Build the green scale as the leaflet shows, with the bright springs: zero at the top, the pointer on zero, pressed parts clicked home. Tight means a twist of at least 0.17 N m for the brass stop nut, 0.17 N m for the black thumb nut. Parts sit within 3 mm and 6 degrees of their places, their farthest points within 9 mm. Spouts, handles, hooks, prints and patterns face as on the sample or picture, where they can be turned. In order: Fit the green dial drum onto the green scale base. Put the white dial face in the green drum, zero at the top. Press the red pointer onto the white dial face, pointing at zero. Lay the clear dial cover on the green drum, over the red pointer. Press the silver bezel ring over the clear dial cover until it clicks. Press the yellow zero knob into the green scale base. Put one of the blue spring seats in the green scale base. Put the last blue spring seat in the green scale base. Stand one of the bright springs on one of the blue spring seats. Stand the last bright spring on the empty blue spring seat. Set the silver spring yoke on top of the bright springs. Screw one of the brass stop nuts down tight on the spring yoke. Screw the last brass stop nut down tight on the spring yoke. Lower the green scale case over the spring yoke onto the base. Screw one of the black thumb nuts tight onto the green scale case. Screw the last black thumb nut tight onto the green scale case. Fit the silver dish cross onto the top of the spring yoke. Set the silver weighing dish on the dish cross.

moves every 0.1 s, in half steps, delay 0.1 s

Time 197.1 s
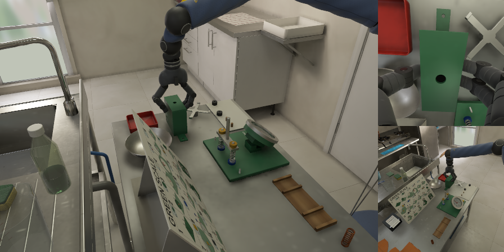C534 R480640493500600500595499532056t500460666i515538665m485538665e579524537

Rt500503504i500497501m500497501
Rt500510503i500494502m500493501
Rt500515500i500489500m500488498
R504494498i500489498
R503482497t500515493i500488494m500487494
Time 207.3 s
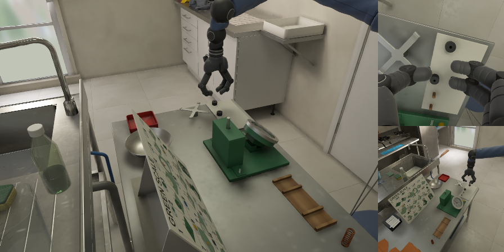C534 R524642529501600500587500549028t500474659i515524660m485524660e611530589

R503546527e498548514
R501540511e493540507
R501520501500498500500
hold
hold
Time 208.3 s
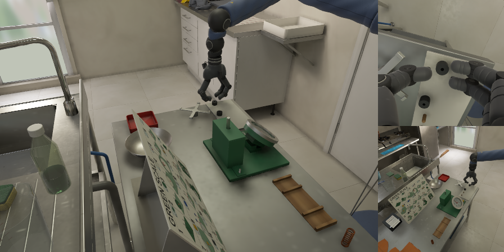C534 R524653536501600500586499550028t500474659i515524660m485524660e612538592

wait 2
R504510498
R504522498500502500500
R504526498
R504520498
R504510498
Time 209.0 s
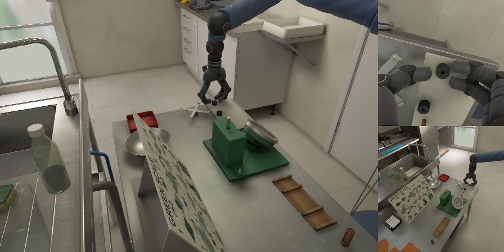C534 R524658536501600500587499549028t500474659i515524660m485524660e611540592

hold
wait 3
R503496500
R503494500
hold
hold
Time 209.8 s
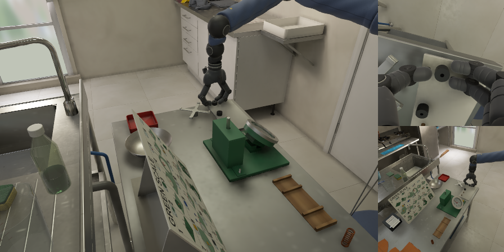C534 R524659536501600500587499550028t500474659i515524660m485524660e612541592

hold
Rt500506500i500495500m500495500
hold
Ri500495500
Rt500503500i500495500m500495500
Rt500502500i500495500m500495500
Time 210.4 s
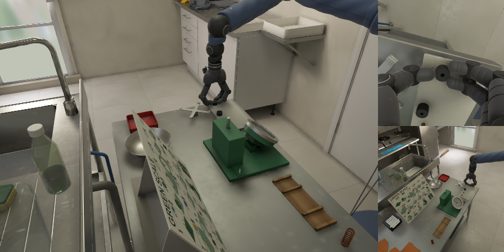C534 R524659536501600500587499550018t500480659i515520660m485520660e612541592

Rt500499500i500495500m500495500
Rt500498500i500495500m500501500
Ri500495500
Ri500498500
Rt500503498i500500499m500497499
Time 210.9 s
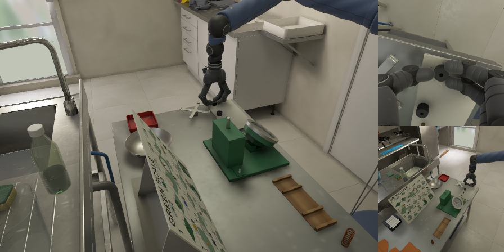C534 R524659536501600500587499550016t500478659i515513661m485519660e612541592

Rt500504498i500500499
hold
R503488497
R503470497i500498499
R502456489m500497499
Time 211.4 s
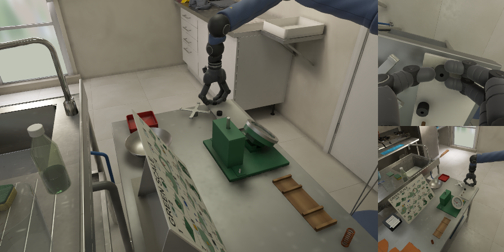C534 R524657536501600500587499550014t500480658i515514660m485517660e612540592

R501448472500498500500e494476486
R500454452i500497499
R497466435501496501500
R497478419500496500500
R498484409
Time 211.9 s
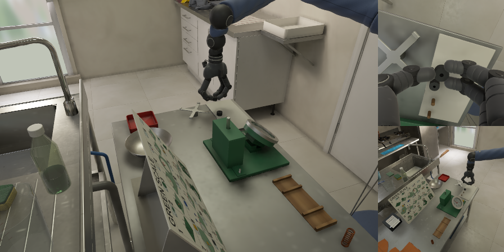C534 R523647524500600501586500552013t500480658i515514660m485517660e609535588

R498484401500496500500m500497499e455476443
R497484398500494500500e454474437
R496482397e456476436
R496482400499496499500t500503499i500497498
R495482401499494499500
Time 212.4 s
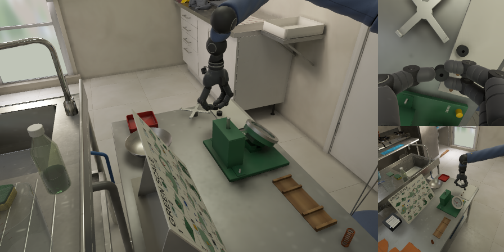C534 R521643494501600501584499555013t500479658i515514660m485516660e595526568

R498484401
R498484401499496501500m500497498
R496482402499496501500e465486431
R497484411e470486435
R498486431499498501500e476494449
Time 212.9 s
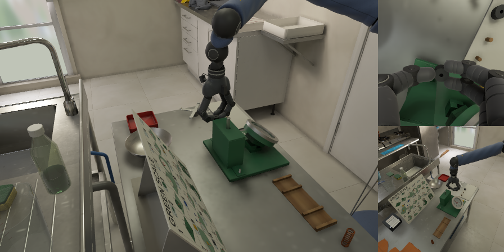C534 R520640468501600501582499558013t500479658i515514660m485516660e585522549

R500496455
R500508479
R501512493
R503506497
hold
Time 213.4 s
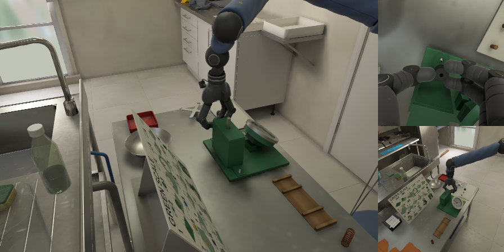C534 R519642462500600500581500558013t500479658i515514660m485516660e582522545

hold
hold
R503510500
R501524501500500497500
R501534501
R501538501501500499500
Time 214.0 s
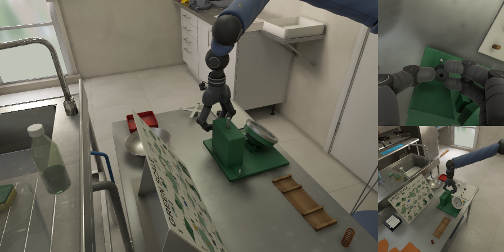C534 R519644462501600500581499558013t500479658i515514660m485516660e582524545

R503534500
R503524500501502499500
R503516500
R504510498
R503502497
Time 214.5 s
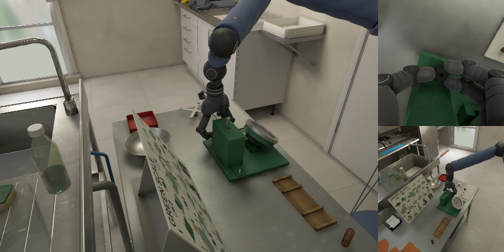C534 R519653462503600501582497558013t500479658i515514660m485516660e580529543

Re498498496
hold
hold
R503502500
R501506499
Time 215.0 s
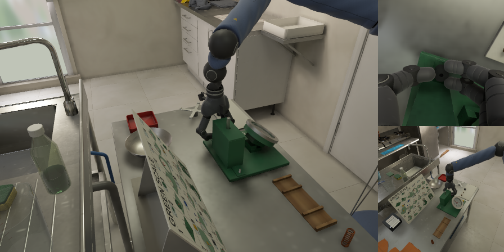C534 R519654462503600501582497558013t500479658i515514660m485516660e579528543

R503506497500504500500t500502500
R504502498500510500500
R504500498t500503500m500497499
hold
hold
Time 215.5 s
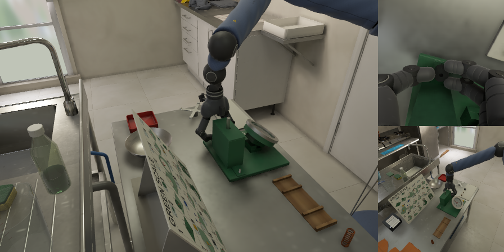C534 R519655462503600501584497554013t500479659i515514660m485516659e579529543

R503502497487500499500t500502499i500498499m500498499
R503504494476500497500t500499500i500499500m500499500
R503504497481500497500t500498500i500501500m500501500
R504504496t500497500i500502500m500503500
R517502491
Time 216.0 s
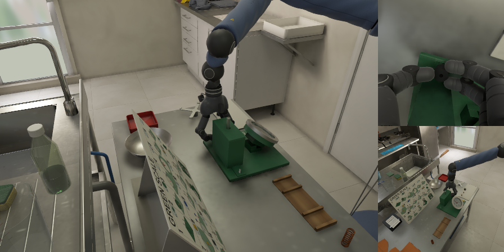C534 R519656462505599490584502554015t500478659i515515660m485516659e581533550

R525498493
R507496517t500501500
R482496541
R469498529500500500500t500505499
R470498500t500505498e489502479
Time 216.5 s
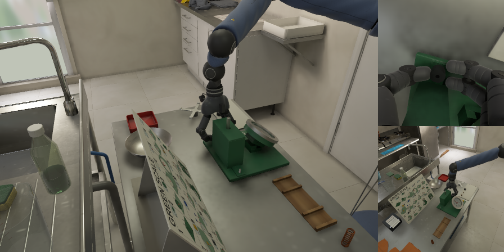C534 R518656466505599489584502554020t500475660i515517660m485519660e583534553

R497496465t500502499i500502500e487496472
R521496449e489500477
R534498468t500499500m500493498e497506497
R534496498e508504518
R510496531m500499500e513504528
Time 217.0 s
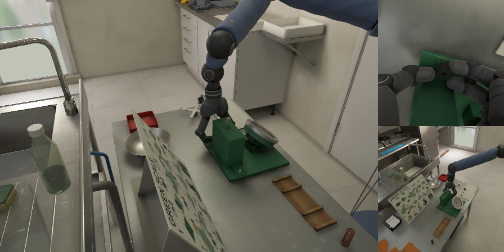C534 R520656460505599489584502554020t500478658i515521660m485520660e581534550

R481496545t500501500e508508521
R468500530e497508500
R472500499t500505498e488504478
R497496465t500502499
R523496451
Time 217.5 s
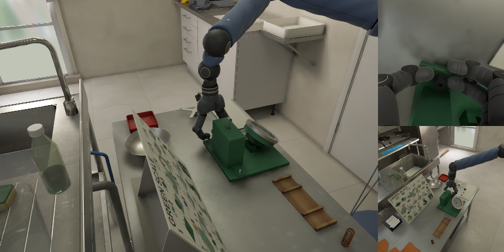C534 R516656465505599489584502555021t500477659i515519660m485523661e582533551

R537498468m500493498
R533498500
R507498531
R483496546t500501500m500501500
R469498531m500501500
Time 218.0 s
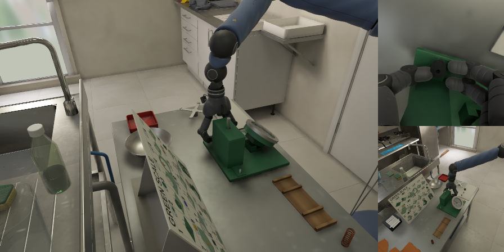C534 R521656461504599489584502555022t500475660i515520660m485519659e582534552

R472498499t500505498
R497496465t500502499e486498471
R523496451m500496500e489496477
R537496468t500499500m500493499
R533496500i500499500
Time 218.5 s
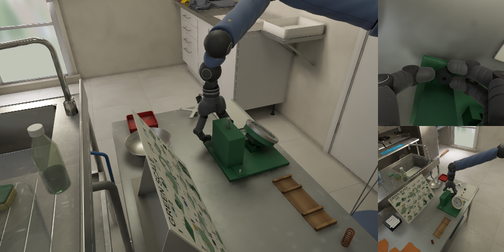C534 R519656460505599489584502554020t500479658i515522660m485521660e581533550

R509498532i500498500m500499500
R481498548
R469500531t500505499
R472498499t500506499
R498496463t500502500m500501500
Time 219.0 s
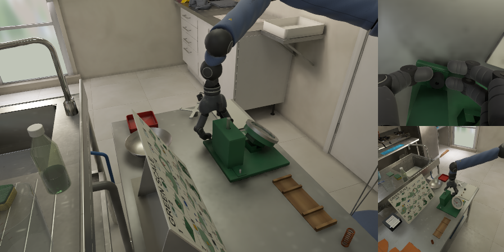C534 R517657466505599489584502554020t500477659i515519660m485520660e582534552

R524496449i500501500e489498477
R535498470t500499500m500494498e498500496
R533496500i500499500e510502519
R509498532m500499500e513506528
R481498548e510506522
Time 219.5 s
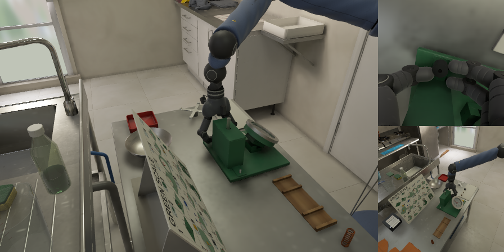C534 R521656460504599489584502555022t500475660i515520660m485519660e582533552

R469500531t500505498e497508500
R472498499t500506498e488504478
R498496463t500502499
R524496449
R537498468t500499500m500494498
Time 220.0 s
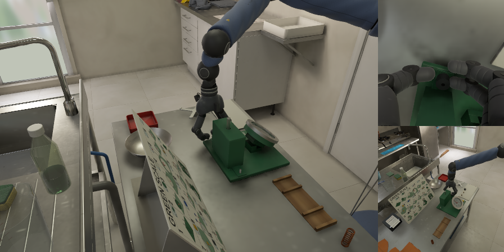C534 R516656463505599489584502554021t500479658i515520660m485525661e581534550

R533496503
R507496534
R483498546m500500501
R470500530t500505498m500501500
R473498497t500506498
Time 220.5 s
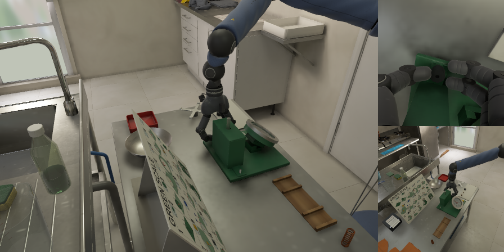C534 R518656465505599489584502555021t500476659i515520660m485519660e582535553

R497496465t500502500e486498471
R522496452e489496477
R521496473t500499500m500494499
R510496504t500499500
R505498512m500499500
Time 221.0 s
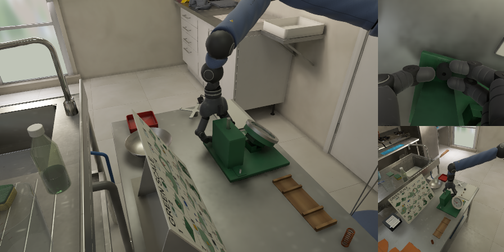C534 R519656460505599489584502554020t500479659i515522661m485521660e581533549

hold
hold
hold
R517496493
R524496495500498500500
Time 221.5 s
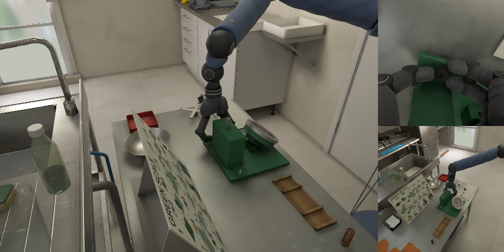C534 R520656461505599489584502554020t500477659i515520660m485520660e582534551

R507496517t500502500
R484498539t500504499
R469500529t500506498
R472498499t500506497
R497496465t500502499
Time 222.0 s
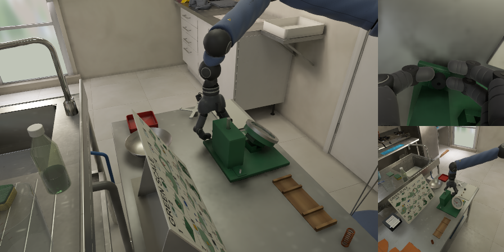C534 R516656465506599489583501555020t500479658i515520660m485523661e582534551

R524496449t500499500e490498478
R535498470m500494499e498498496
R534496501m500496499e508502518
R509498532e511506526
R481498548m500500499e510508522
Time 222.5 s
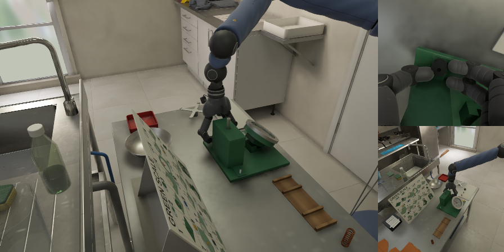C534 R521656461505599489583502555023t500474660i515520660m485519660e582533552

R469500531t500505498m500501500e497508497
R472498499t500506498m500501500
R497496465t500502500
R524496449
R537498468t500499500m500493499
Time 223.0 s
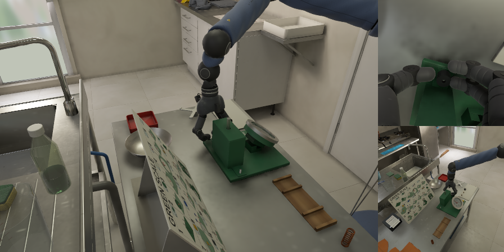C534 R517656462505599489583502555020t500479658i515520660m485525661e581534550

R533498500t500499500
R509498532m500499500
R483496546e510502519
R469500531t500505498
R472498499t500506498
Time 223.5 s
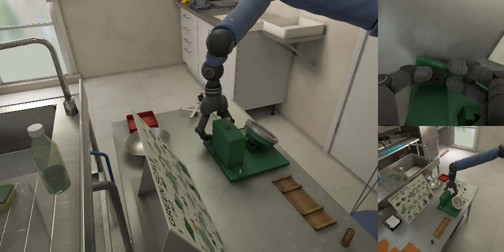C534 R517656465505599489583502555020t500477659i515520660m485520660e582534552

R497496465t500502499
R523496451
R535498470t500499500m500494498
R534496501
R509498532m500499500
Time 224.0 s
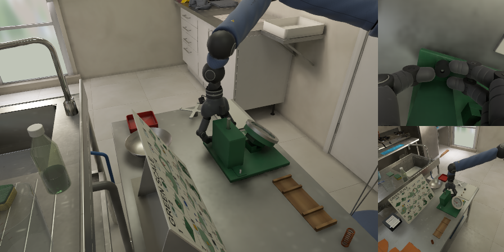C534 R521656460505599489583502555021t500477659i515520660m485520660e582534551

R481498545e508502518
R469498531t500505499e499500499
R473496497t500505498
R497496465t500502500
R524496449m500497499
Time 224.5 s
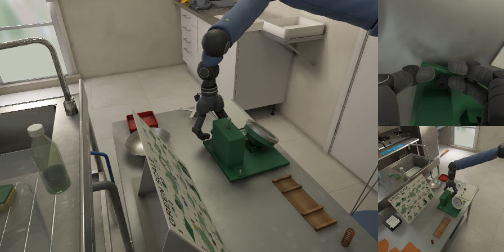C534 R516656463505599489583502555021t500479658i515520660m485525661e581534550

R537498468t500499500m500494498
R533498503
R507498534m500499500
R481496545e510502519
R469498529t500506498e499504499
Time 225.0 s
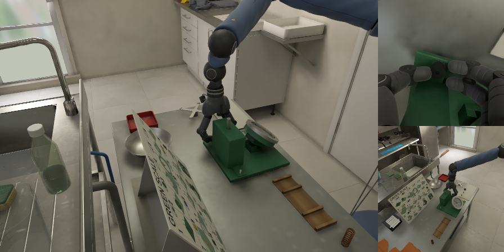C534 R519656464505599489583502555023t500474660i515520660m485520660e582534553

R472498499t500506498e489504479
R498498466t500502500e484502470
R524496449e487500475
R535496467t500499500
R531496501t500499500m500497499
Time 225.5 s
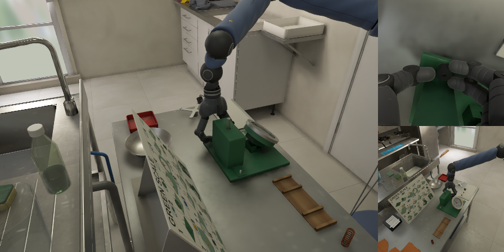C534 R520656459505599489583502555019t500479659i515522660m485521661e581533549

R507498534
R483498546
R470500530t500505499
R472498499t500505498
R497496465t500502499
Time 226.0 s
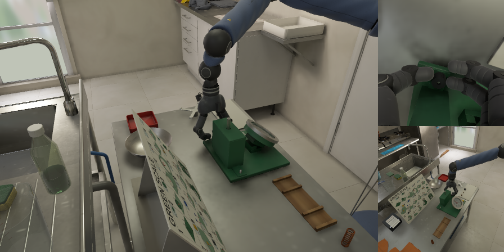C534 R516657465505599489583502555020t500479659i515520660m485523661e582534551

R524496449m500497499e489498477
R537496468t500499500m500494498
R533496503
R509496532
R483498546m500500501
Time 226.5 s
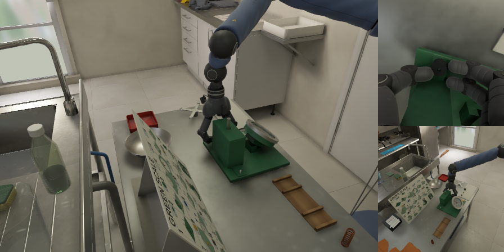C534 R521656460505599489583502555023t500475660i515520660m485520660e582534551

R469500531t500506499
R470500500t500506498
R497496465t500502500
R523496451m500497499e489498477
R523498472t500499500m500494497
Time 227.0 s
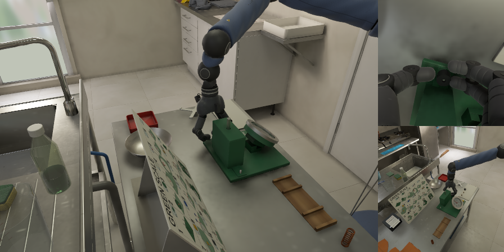C534 R518656460505599489583502555021t500479659i515521660m485523662e581534549

R510496504m500496498
R506496511m500499499
hold
hold
hold
R501496499499468504500i500501500m500501500
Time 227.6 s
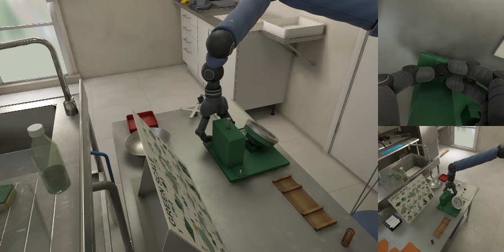C534 R519656461505599489583502555019t500478659i515520660m485520660e581534550

R501496499499442507500e496514499
R503496497497458506500
R504498498499486501500
hold
hold
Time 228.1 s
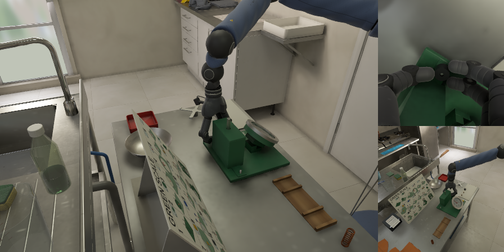C534 R519656461505599489565505576020t500478659i515521660m485521660e581535551

R501498499
hold
Ri500495500m500495500
R503498500500502500500
R503498500500504500500i500495500
R501496499500506500500i500498500m500501500
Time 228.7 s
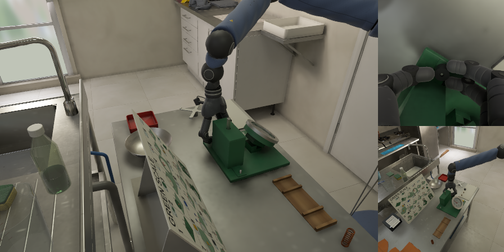C534 R519656461505599489566505575017t500478659i515517660m485517660e581535551

R503496497500506500500t500508497i500494497m500495498
R503498497501508499500t500515492i500488493m500489494
R501498499501514499500t500520488i500483490m500483491
R501496499501524499500
R501496499500530497500t500519489i500482490m500483491
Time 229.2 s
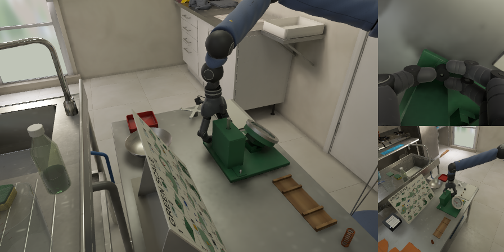C534 R519656461505599490575503566013t500481657i515517660m485516659e581536551

R501496499501532496500
R501496499501532496500
R503496497501532499500
R503496500501528499500
R503496500499520499500
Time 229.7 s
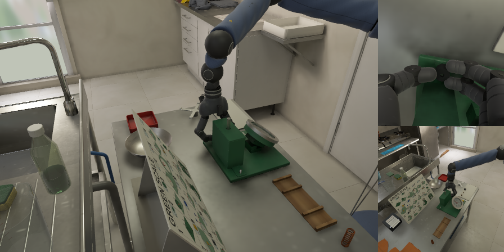C534 R519656461505599490589500545013t500482658i515517661m485516660e581538551

R503496500499514499500
R503496500500512500500
R503496497500512500500
R503496497499512499500
R503496497499512499500
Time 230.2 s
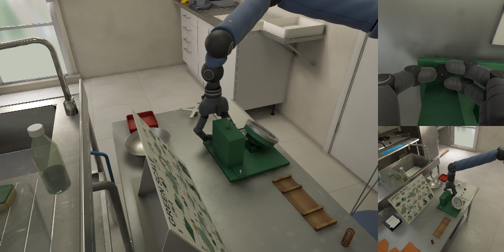C534 R519656461505599490594499534012t500482658i515517660m485516660e581539552

R503496500501496501500
hold
hold
hold
hold
R503496500499512499500
